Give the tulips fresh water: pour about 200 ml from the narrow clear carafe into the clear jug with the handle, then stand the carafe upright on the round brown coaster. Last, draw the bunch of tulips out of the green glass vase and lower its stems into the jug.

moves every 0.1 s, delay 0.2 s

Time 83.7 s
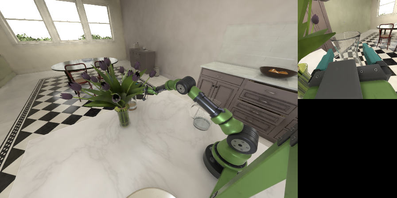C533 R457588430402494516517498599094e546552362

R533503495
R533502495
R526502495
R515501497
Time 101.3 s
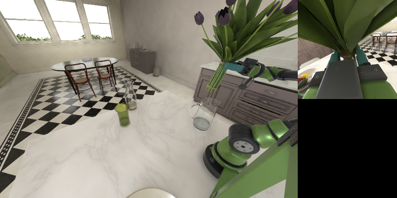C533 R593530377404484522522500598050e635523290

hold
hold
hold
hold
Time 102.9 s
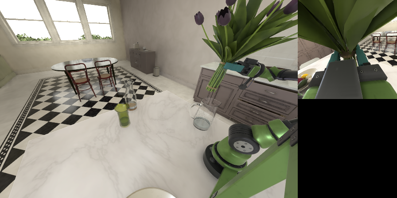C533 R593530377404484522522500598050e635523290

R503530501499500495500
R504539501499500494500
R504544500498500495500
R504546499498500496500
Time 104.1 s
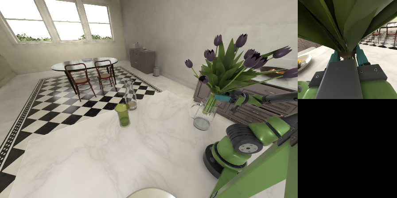C533 R596574377403494522522500598050e647530304

R501508500
hold
hold
hold
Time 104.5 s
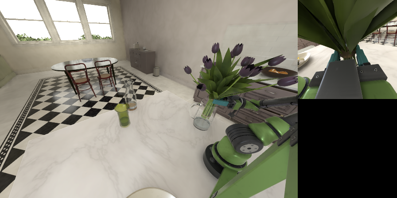C533 R597581377403494522522500598050e651533306

hold
hold
hold
hold
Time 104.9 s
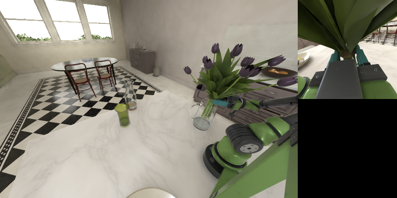C533 R597582377403494522522500598050e650533306

hold
hold
hold
hold
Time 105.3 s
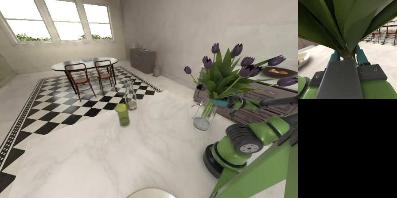C533 R597581377403494522522500598050e650533306

hold
hold
hold
hold
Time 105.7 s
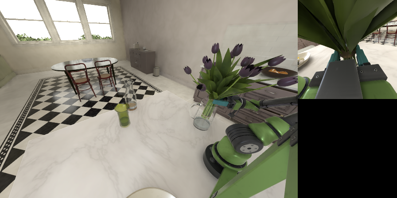C533 R597581377403494522522500598050e650533306

hold
hold
hold
hold
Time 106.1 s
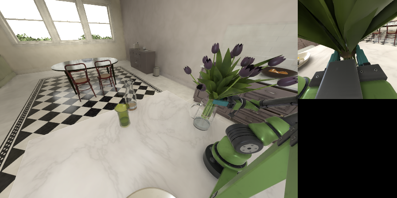C533 R597581377403494522522500598050e650533306

hold
hold
hold
hold
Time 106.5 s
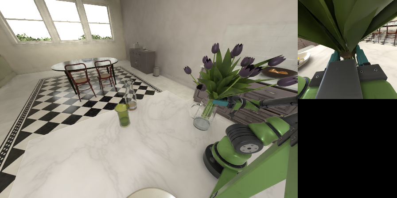C533 R597581377403494522522500598050e650533306

hold
hold
hold
hold
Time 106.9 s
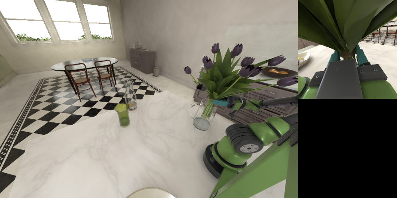C533 R597581377403494522522500598050e650533306

hold
hold
hold
hold
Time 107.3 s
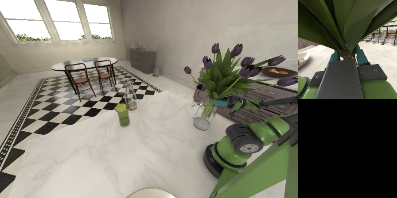C533 R597581377403494522522500598049e650533306

hold
hold
hold
hold
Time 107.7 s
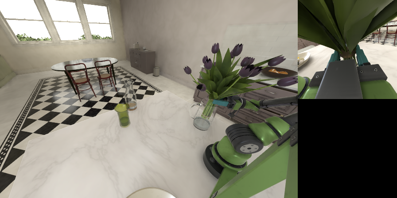C533 R597581377403494522522500598049e650533306

hold
hold
hold
hold
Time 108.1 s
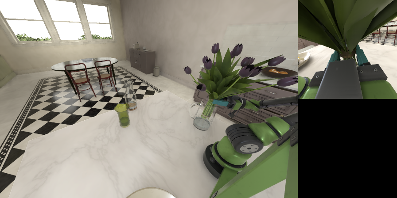C533 R597581377403494522522500598049e650533306

hold
R502500499500500500540
R505500499500500500540
R509500498500500499540
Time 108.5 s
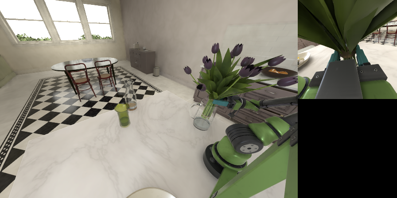C533 R597581377403494522522500598049e650533306

R512500497500500499540
R514501497500500499534
R513501497500500499500
R510500498
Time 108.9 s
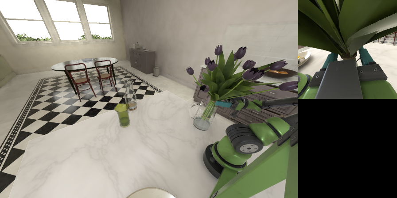C533 R599582376403495522522500598068e651533305

R507500499
hold
hold
hold
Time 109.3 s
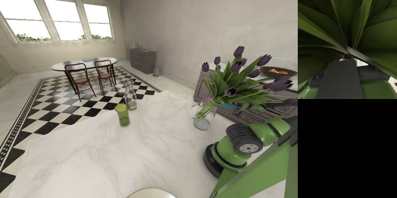C533 R604582375402496522522500598094e651534303

hold
R501500501
R501502501
R501505500
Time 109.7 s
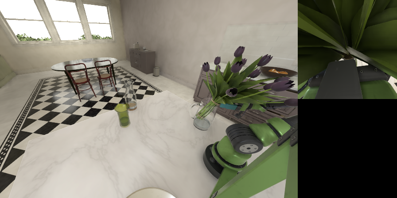C533 R605582375402496522522500598094e651534303

R501506500
R501505499
R501504499
hold
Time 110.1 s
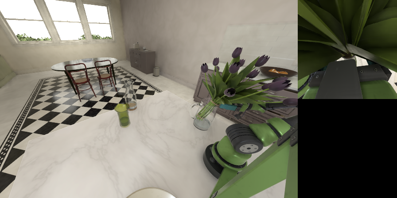C533 R605584375402496522522500598094e652535304

R500500500
hold
hold
R503506500
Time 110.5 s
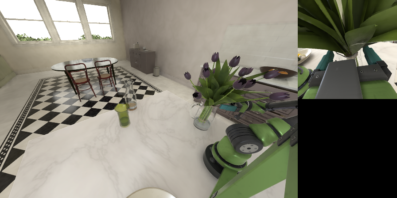C533 R605585375402496522522500598094e653536304

R505511499
R508513498
R511513497
R519511496
